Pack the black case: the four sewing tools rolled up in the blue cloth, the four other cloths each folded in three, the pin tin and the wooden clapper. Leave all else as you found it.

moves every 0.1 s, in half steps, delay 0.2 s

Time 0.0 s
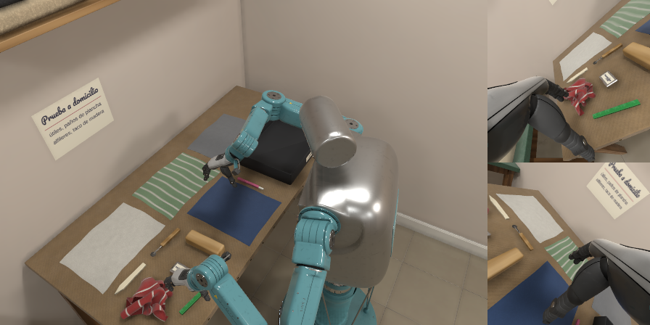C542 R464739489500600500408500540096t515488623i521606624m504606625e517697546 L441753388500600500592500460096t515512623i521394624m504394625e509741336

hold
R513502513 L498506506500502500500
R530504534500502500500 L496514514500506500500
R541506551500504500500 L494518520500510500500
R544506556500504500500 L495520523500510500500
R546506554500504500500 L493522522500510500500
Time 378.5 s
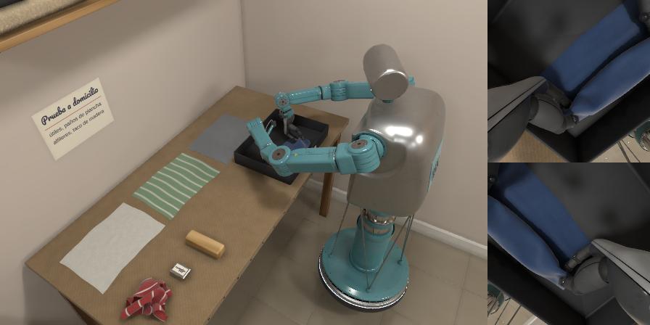C542 R559788603573545449463589526000t516541623i521556625m504556625e604735626 L529788559573545449537411474001t516461624i521445625m504444624e524736509

R500508500496500495500e488490492 L500506500498500496500e501490510
Le499492504
R500502500 L500502500
hold
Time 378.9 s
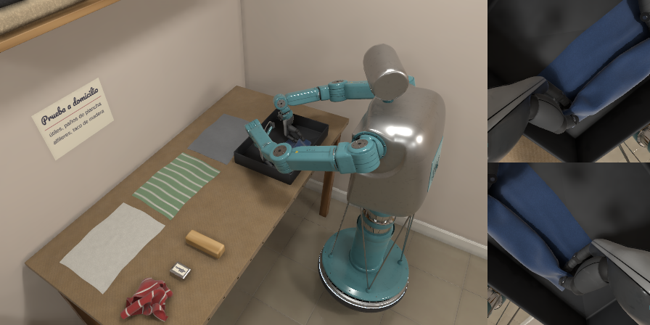C542 R559790603575541448466591523000t516541623i521556625m504556624e602734624 L529790559575541448534409476001t516461624i521445625m504444624e526735511

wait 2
R500500500t500503499i499497499 Lt500496498i500503499
Rt500497500i500501500m500503500 Lt500502500i500499500m500497501
R500498500t500491501i500505501m500506501 L501500498t500507501i500494501m500494502
Rt500493501i500503501m500504501 L501498498t500506501i500495501
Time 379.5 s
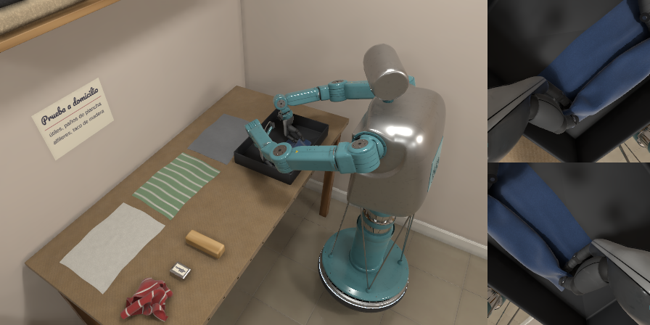C542 R559790603575541448466591523000t516541623i521556625m504555624e602734624 L529790559575542448534409476001t516461624i521445625m504445624e526735512

R500498500t500490500i500508500m500510501 L500498500t500509501i500491501m500489501
R499496502t500497500i500502500m500507501 L497496501t500502500i500498500m500494500
R493494503t500495500i500505500m500511501 L492496504t500504500i500496500m500490500
R487496508i500502500 L487496508t500501500i500499500m500493501
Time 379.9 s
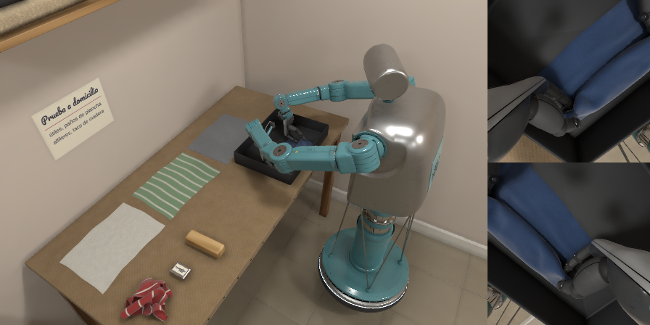C542 R559789603575541448466591523013t515533624i521561625m504559625e602734624 L529789559575542448534409476014t515468624i521438626m504440625e525735511

R480494513t500497500i500503500m499508500 L481494514t500504500i500497500m500491501
R476492518t500497500i500503500m499506500 L476492515
R475490517t500498500i500502500 L475490517i500498500m500495500
R478488514t500497500i500503500m500503500 L478488514t500502500i500498500m500497500
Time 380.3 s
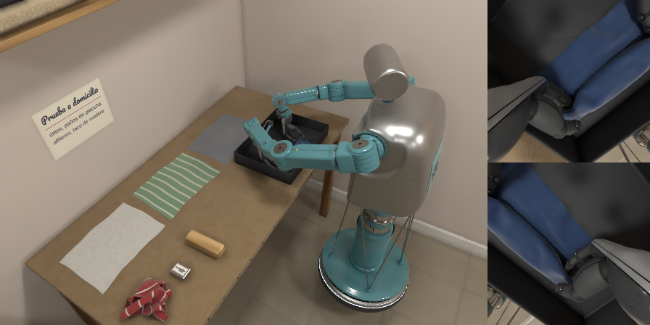C542 R557788604575541448466591523024t515528624i521565625m504569625e600732622 L526788561575541448534409476023t515471624i521435626m504432625e526733514

R484484509506498506500t500497500m501499500 L485484512504500505500t500503500i500497500m500501500
R490480508510500514500t500496500i500504500m501499500 L490480508508500513500t500503500i500497500
R493476507514500522500 L492476504514500522500t500504500i500496500m500501500e458490441
R495474504518500527500t500496500i500503500m500501500 L496474502519500529500i500498500
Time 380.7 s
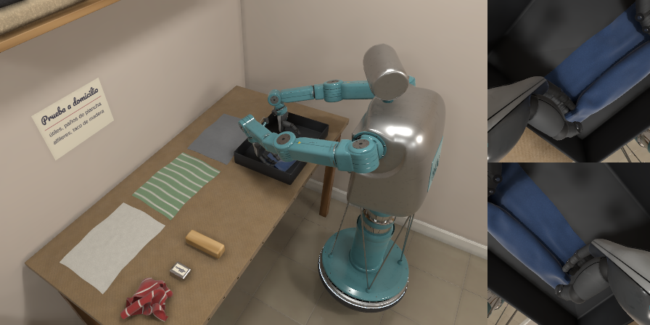C542 R552785607575542449465591524031t515525624i521569625m504573625e595729616 L522785564575542449535409476030t515474624i521432626m504427626e529729521

R498476499521500530500t500496500i500503500m500503500 L498478499521500530500t500505500i500496500m500497500
R501482498521500533500 L501482498521500530500t500502500i500498500m500498500
R504490498521500530500t500497500i500503500m500503500e545492544 L503490499522500529500t500504500i500496500m500496500
R507494497519500529500i500503500 L507494497520500528500t500502500i500498500m500499500
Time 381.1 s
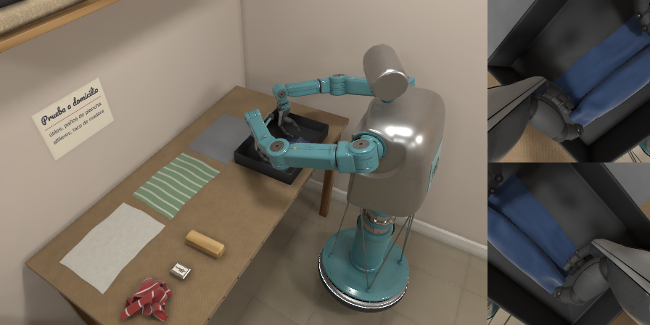C542 R550781609565562456449579535037t515521624i521573625m504573625e604728629 L520781565564562455551422465035t515478624i521428626m504428626e521727508

R508496496519500529500t500496500i500504500m500503500 L509498494520500528500t500504500i500496500m500496500
R510498492519500529500t500497500i500502500 L510498492521500530500t500502500i500499500m500499500
R514500490519500529500t500496500i500503500m500504500 L514498490521500530500t500504500i500496500m500496500
R517500489521500530500m500502500 L517498489521500530500t500502500i500499500m500498500
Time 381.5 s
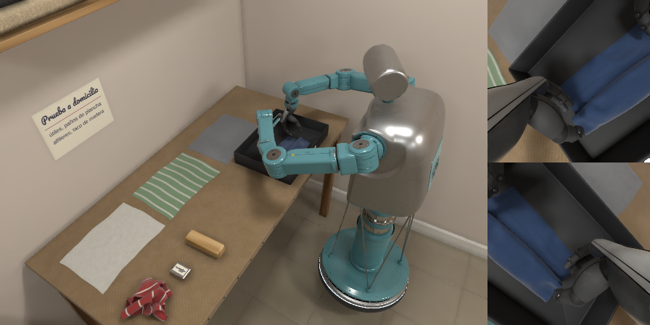C542 R551780608549581467433559546044t515518624i521577625m504576625e613727637 L521780565549580466566441454042t515482624i521424626m504424626e517727496

R517500489521500530500t500496500i500504500m500503500 L517500489521500530500t500505500i500496500m500495500
R517500489519500529500t500498500i500502500 L515500488519500529500t500502500i500498500m500499500
R515500488518500527500t500496500i500504500m500504500 L515500488520500528500t500505500i500495500m500496500e498502470
R515502488518500527500t500498500i500502500m500502500 L517500489519500525500t500502500i500498500m500499500
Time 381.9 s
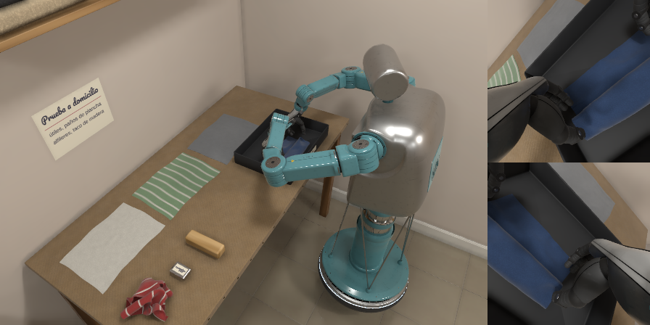C542 R553780607529594481423535553051t515514624i521580625m504580625e621728642 L523780563528594480577465447049t515485624i521421626m504420626e516728487

R514500490515500524500t500496500i500504500m500504500 L516500491516500523500t500504500i500496500m500495500
R513502492513500520500t501498500i500502500m500502500 L513502492513500520500t500502500i500498500m500498500
R511502495513500516500t501496500i500504500m500504500e509502501 L509502494511500517500t500505500i500496500m500495500
R508502496510500514500 L506502494508500513500
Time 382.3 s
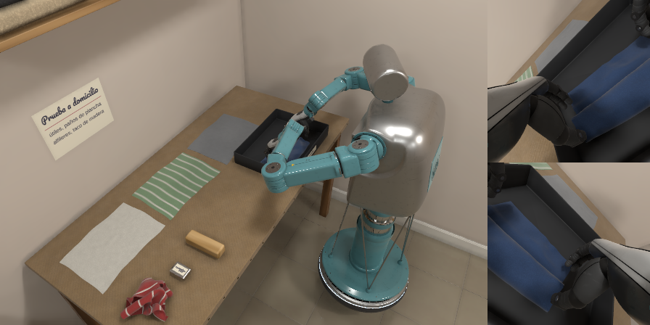C542 R556781605510599493418512556058t515510624i521583625m504583625e626730644 L526780561510599494582488443057t515489624i521417626m504417626e515730481

Rt500498500 L505500496504500508500
hold
R500500500
hold
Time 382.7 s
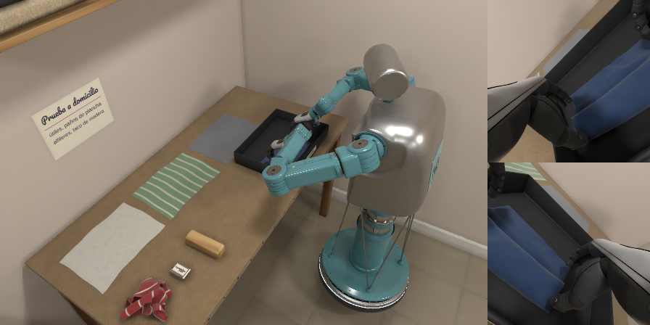C542 R557781604500600500418500557065t515507624i521587625m504587625e628731644 L527781560500600500582500443065t514494624i521414626m504413626e516731479

R501500498t500499500i500501500m500501500 L500502500i500499500
R504508498502500501500 L501508498502500501500
R508516496503500502500t500499500i500501500m500501500 L504518498503500502500t501501500i500498500m500499500
R511524491502500504500t500499500m500501500 L505524496502500504500
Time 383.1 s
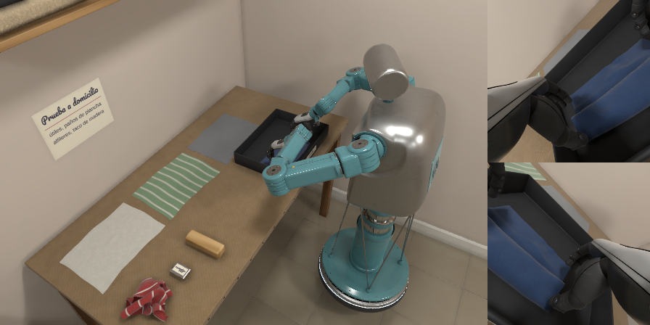C542 R557781604500600500418500557066t515506624i521588625m504588625e628731644 L527781560500600500582500443066t515494624i521413626m504412626e516731479

R511528491502500504500t500498500i500501500m500501500 L506528494502500504500t500501500m500498500
R511528495502500504500m500501500 L506528494502500504500t500501500
R508526496502500504500t500499500 L505526496502500504500
R505524496502500504500 L501524498502500504500
